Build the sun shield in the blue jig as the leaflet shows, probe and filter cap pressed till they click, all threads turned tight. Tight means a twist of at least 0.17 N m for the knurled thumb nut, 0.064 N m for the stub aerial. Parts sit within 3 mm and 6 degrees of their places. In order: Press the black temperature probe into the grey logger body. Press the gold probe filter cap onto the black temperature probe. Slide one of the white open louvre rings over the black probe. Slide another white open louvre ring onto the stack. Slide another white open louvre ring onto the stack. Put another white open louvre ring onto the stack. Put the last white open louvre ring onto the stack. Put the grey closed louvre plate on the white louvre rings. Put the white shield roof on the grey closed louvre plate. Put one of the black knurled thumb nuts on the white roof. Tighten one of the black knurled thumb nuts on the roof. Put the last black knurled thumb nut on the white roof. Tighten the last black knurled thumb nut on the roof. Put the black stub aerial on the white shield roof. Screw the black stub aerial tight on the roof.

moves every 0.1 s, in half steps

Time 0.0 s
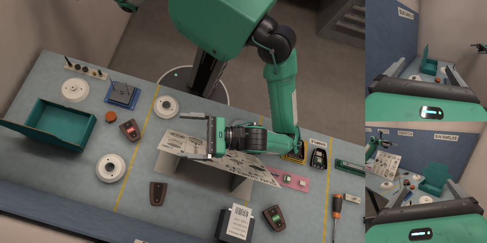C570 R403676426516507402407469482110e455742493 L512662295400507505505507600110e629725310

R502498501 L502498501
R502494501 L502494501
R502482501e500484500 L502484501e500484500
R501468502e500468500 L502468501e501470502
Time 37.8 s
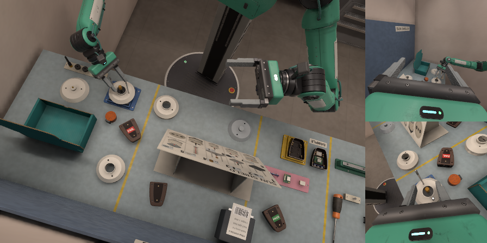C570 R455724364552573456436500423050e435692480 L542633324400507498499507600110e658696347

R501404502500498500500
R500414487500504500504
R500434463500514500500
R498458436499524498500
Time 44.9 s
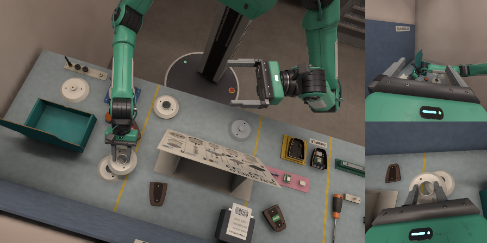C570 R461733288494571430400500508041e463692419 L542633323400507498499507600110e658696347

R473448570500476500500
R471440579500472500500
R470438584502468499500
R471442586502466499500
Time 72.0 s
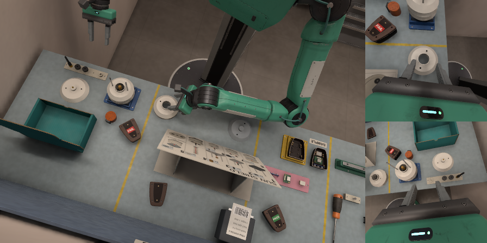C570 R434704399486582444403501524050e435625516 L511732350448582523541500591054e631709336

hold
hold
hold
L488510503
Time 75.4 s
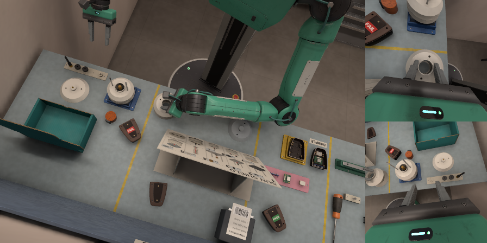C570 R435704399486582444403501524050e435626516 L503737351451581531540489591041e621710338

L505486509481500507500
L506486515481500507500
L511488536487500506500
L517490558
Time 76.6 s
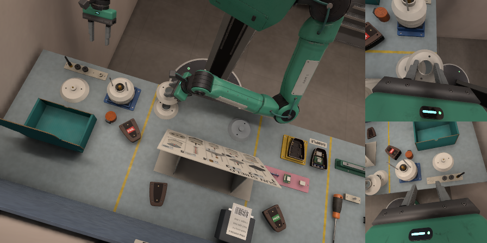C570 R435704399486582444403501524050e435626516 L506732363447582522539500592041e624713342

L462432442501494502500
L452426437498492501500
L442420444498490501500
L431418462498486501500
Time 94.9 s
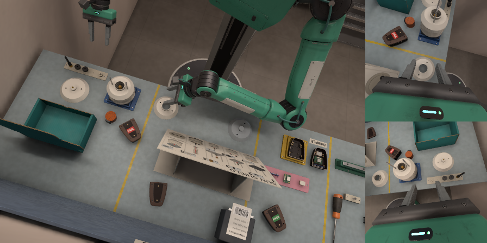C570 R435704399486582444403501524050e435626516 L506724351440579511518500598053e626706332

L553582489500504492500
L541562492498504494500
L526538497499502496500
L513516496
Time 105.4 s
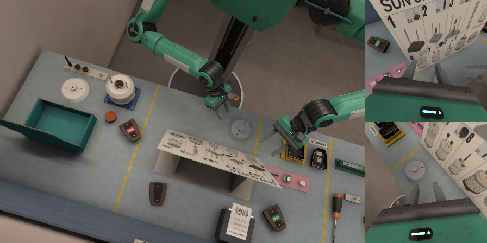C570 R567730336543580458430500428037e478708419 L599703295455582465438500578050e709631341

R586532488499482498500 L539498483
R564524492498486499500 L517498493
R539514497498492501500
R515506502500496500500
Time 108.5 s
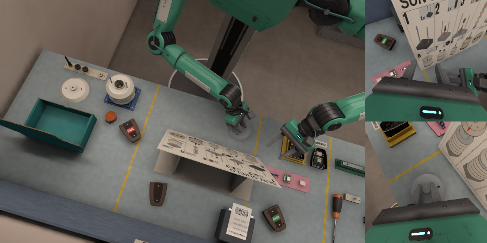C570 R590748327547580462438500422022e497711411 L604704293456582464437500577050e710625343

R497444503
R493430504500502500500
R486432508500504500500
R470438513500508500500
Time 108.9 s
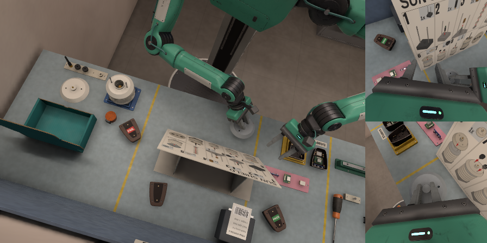C570 R588734328546580461436500423022e494709409 L604704293455582464437500577050e710625343

R453444516500512500500
R433444520500518500500
R419438523500524500500
R412432526501526502500
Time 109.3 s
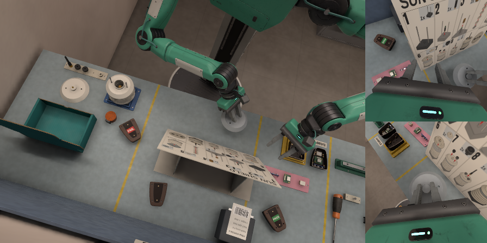C570 R574722332540579455426500433022e486708412 L604704293455582464437500577050e710625343

R410432526501526502500
R408432527501526502500e455492524
R406434527500528500500
R404436528500528500500
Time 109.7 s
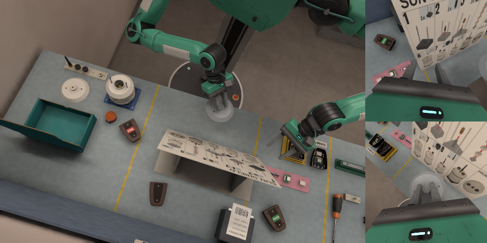C570 R555708337531580448414500449022e475706418 L604704293455582464437500577050e710625343

R402442528502528501500
R398450530502530501500
R394458531500530500500
R389468532500532500500
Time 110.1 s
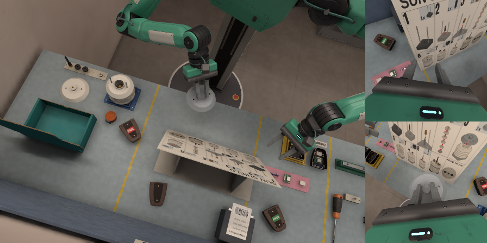C570 R533698343519580443405500468022e465703424 L604704293455582464437500577050e710625343

R387478535501532502500
R387488535501534502500
R387498535501534502500
R385508535500534500500
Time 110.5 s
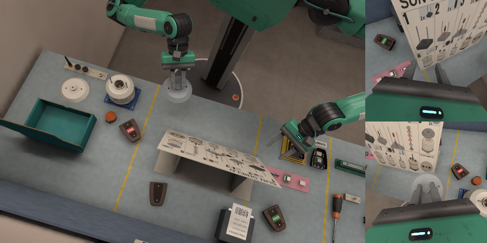C570 R510696349504580440400499492022e455700438 L604704293455582464437500577050e710625343

R387514535500532500500
R387520535501532502500
R389526534502532501500
R391528534502532499500
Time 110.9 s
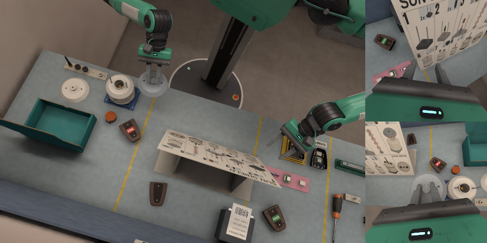C570 R486701356491581442401499515022e447698456 L604704293455582464437500577050e710625343

R399524531500530500500
R419518528501524502500
R443514521501518502500
R470508511
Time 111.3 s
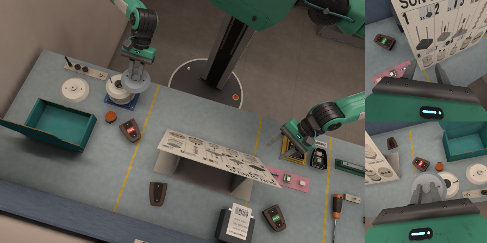C570 R471704361481581444405499530022e444695469 L604704293456582464437500577050e710625343

R491502505500504500500
R499498502
hold
R497498503
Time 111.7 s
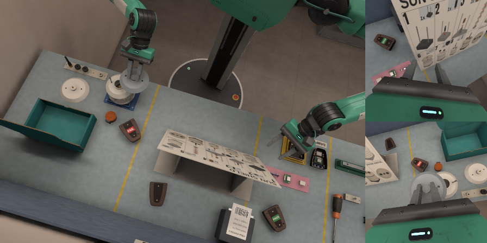C570 R470704361481581444405499531022e444694470 L604704293456582464437500577050e710625343

R478500504498500501500
R456504506
R440506509498500499500
R434506511
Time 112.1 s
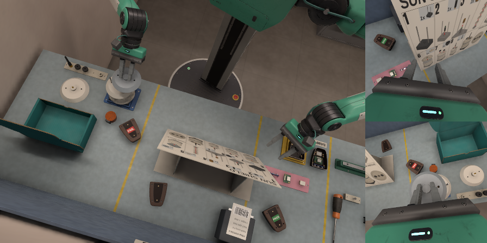C570 R463705361481580443405499531022e442691475 L604704293455582464437500577050e710625343

R444504508
R460502507498498501500
R480500504
R494500502
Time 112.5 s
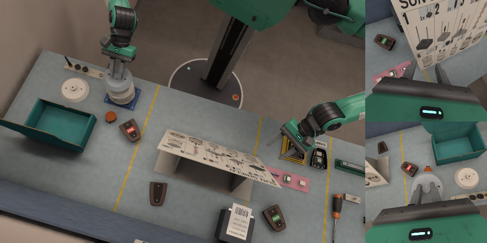C570 R454706362482580442405500530022e440687480 L604704293456582464437500577050e710625343

R501506502
R501514502
R501520504
R501518504
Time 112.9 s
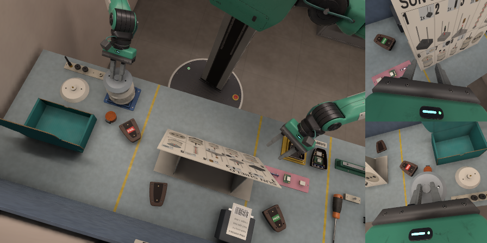C570 R454710363482580442405499530022e441688481 L604704293456582464437500577050e710625343

R501510504
hold
hold
R501516502
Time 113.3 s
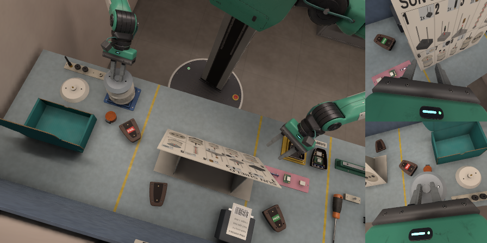C570 R454711363481579442405499530022e441689482 L604704293456582464437500577050e710625343

R501534502
R499540502
R499532504
R501522504
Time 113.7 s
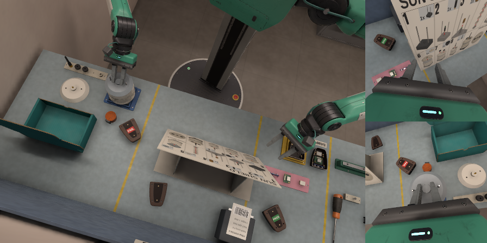C570 R454718363482579442405500530022e443691483 L604704293456582464437500577050e710625343

R501518502500502500500
hold
hold
hold
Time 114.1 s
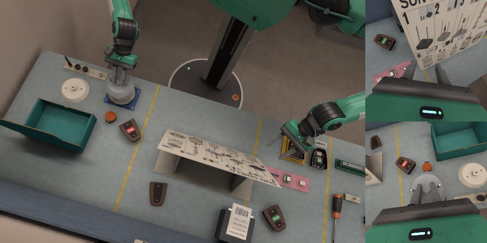C570 R454719363481579442405499530022e444691484 L604704293455582464437500577050e710625343

R501506502502500499510
hold
hold
hold
R497500503
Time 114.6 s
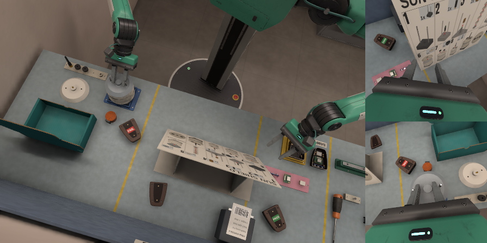C570 R454719362481579442405499530032e444692484 L604704293455582464437500577050e710625343

R497476503
R493450504500500500506
R476440509500498500500
R455450517500494500500
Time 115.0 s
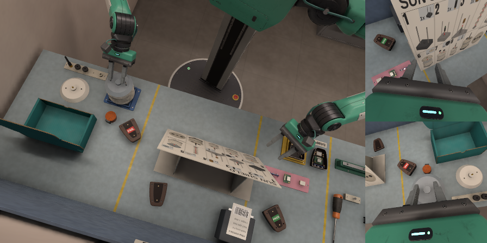C570 R452712363482580442405500530038e441688483 L603704293456582464437500577050e710625343

R426470526500492500500
R411492532500490500500
R403510532499490498500
R405524532499492498500
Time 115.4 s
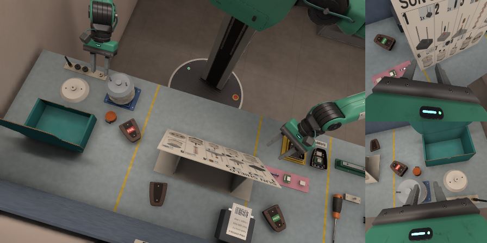C570 R435709368486580442403500524038e436677493 L603703293456582464437500577050e710625343

R413540529500492500500
R419554528499492502500
R426566524498492501500
R430572524500494500500
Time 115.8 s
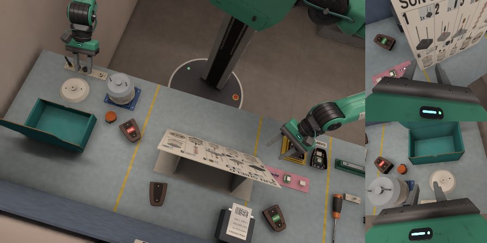C570 R417720374489580440402500518038e436672499 L604704293456582464437500577050e710625343

R436572523500494500500
R442566521500494500500
R453552516
R466536512500498500500
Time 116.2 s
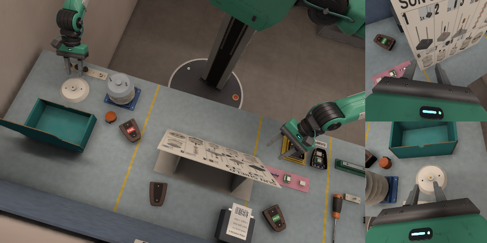C570 R405734378492580440401501514038e437675498 L603703293456582464437500577050e710625343

R483518507
hold
hold
hold
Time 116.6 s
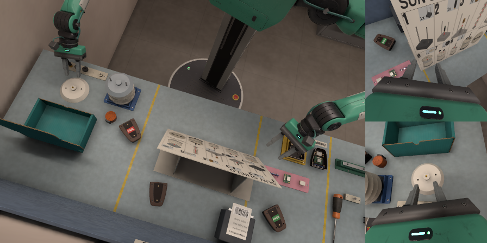C570 R402736379493580440401501513038e437675498 L603703293456582464437500577050e710625343

hold
hold
R502498501
hold
R502498501
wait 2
R496510480
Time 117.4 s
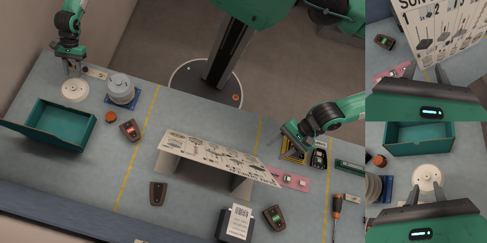C570 R403736379492580440401501513038e437675498 L603703293456582464437500577050e710625343

R493522460499498502500
R492532452
R494534458
R496534472
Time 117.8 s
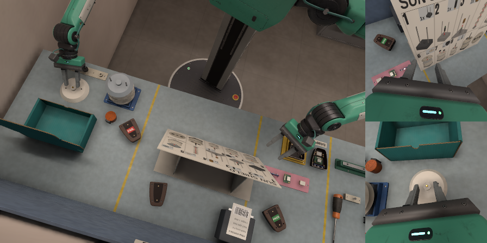C570 R401742370492580440401500512038e439683488 L603704293456582464437500577050e710625343

R498528486
R499516496
hold
hold
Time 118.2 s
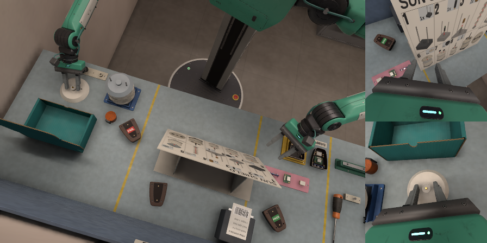C570 R401747368492580440401500512038e440686485 L603703293456582464437500577050e710625343

R502500501500500500462
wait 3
R501498502
hold
hold
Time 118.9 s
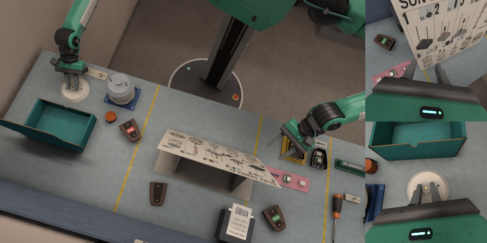C570 R401747367492580440401500512022e440686485 L603704293456582464437500577050e710625343

R501474502
R501450502
R502434501
R507434504
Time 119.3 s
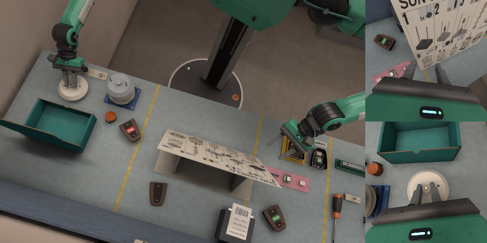C570 R401739368492580440401499512022e438682487 L603704293456582464437500577050e710625343

R516434504500502500500
R524436503500506500500
R537434504500508500500
R546428508500508500500
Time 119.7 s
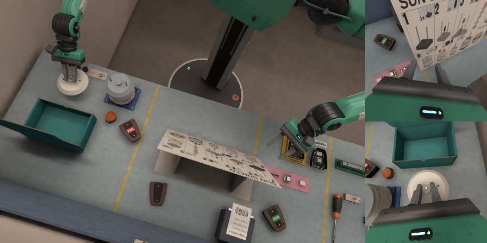C570 R406726368490580441401499516022e436677490 L603704293456582464437500577050e710625343

R557422509500510500500
R563420509500512500500
R574430510502514499500
R584444511502516499500
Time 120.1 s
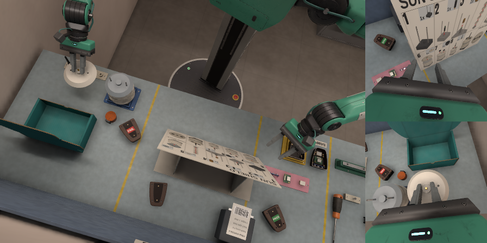C570 R419710370484580442403499525022e434672494 L603703293456582464437500577050e710625343

R589460512500518500500
R585474513500516500500
R569486509500514500500
R550494506500510500500
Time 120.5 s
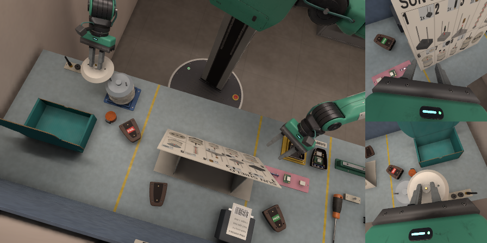C570 R436704371477580444407499536022e436675493 L604704293456582464437500577050e710625343

R526500505
R509500504
hold
R501498502
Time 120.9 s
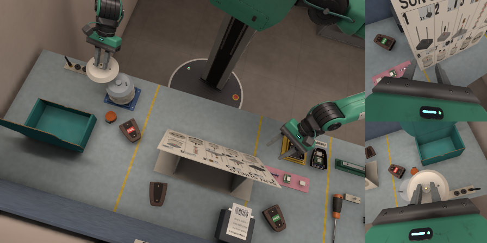C570 R439704372476580445407499538022e436676492 L603704293456582464437500577050e710625343

R504498499
R522500489
R539504478502500499500
R553506468
